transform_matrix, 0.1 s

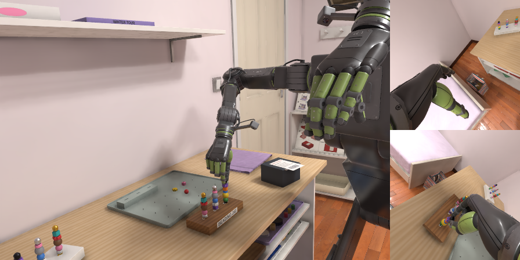R 358 -275 116, 0 0 -100, 83 56 0, 2, tips 17 35 125, 16 60 126, 6 45 75, -10 41 67, -21 39 60. L 509 227 404, 0 0 -100, -100 0 0, 96, tips 15 12 123, 21 -106 124, 4 -106 125, -13 -107 122, -28 -104 102. Base. Camera 933 502 511, -51 -83 -22, -84 53 -7
right matrix: -0.560 0.828 0.002 0.358 0.828 0.560 0.002 -0.275 0.001 0.003 -1.000 0.116; gripper: 0.002; thumb: 0.017 0.035 0.125; index: 0.016 0.060 0.126; middle: 0.006 0.045 0.075; ring: -0.010 0.041 0.067; little: -0.021 0.039 0.060
left matrix: 0.000 -1.000 -0.002 0.509 -1.000 0.000 0.000 0.227 0.000 0.002 -1.000 0.404; gripper: 0.096; thumb: 0.015 0.012 0.123; index: 0.021 -0.106 0.124; middle: 0.004 -0.106 0.125; ring: -0.013 -0.107 0.122; little: -0.028 -0.104 0.102
base: 0.000 0.000 0.000

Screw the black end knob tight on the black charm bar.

right matrix: -0.560 0.828 0.001 0.358 0.828 0.560 0.002 -0.275 0.001 0.002 -1.000 0.116; gripper: 0.009; thumb: 0.017 0.030 0.125; index: 0.015 0.065 0.126
left matrix: 0.000 -1.000 -0.001 0.509 -1.000 0.000 0.000 0.227 0.000 0.001 -1.000 0.404
